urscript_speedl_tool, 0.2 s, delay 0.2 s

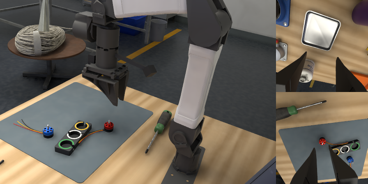R -11 400 669, 0 100 -3, -42 -3 -91, 34. L -372 388 150, -1 100 1, -41 1 -91, 75. Camera 515, 5 49 87, 99 -10 0

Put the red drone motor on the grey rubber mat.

halt
